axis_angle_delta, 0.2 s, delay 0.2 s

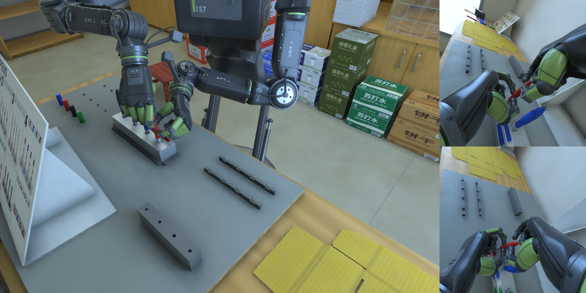R 492 -35 940, -5 2 -100, 90 42 -3, 7, tips 18 31 106, 18 63 108, 7 44 73, -10 41 63, -22 40 56. L 494 -35 898, 81 -44 -39, -48 -88 1, 0, tips 18 -35 106, 24 -54 108, 7 -45 62, -10 -43 55, -22 -42 51. Base. Camera 981 314 1361, -71 -26 -66, -32 95 -3

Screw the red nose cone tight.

right position: 0.1 0.2 0.1; rotation: 0.06 -0.03 1.00 40.3; gripper: 0.7; thumb: -0.1 0.1 0.0; index: 0.0 0.0 0.0; middle: 0.0 0.0 0.0; ring: 0.0 -0.1 0.2; little: 0.0 0.0 0.2
left position: 0.0 0.0 0.0; rotation: 0.94 -0.33 -0.14 0.2; thumb: 0.1 -1.1 -0.7; index: -0.3 1.1 -0.7; middle: 0.0 0.0 0.0; ring: 0.0 0.0 0.0; little: 0.1 0.0 0.1
base: 0.0 0.0 0.0
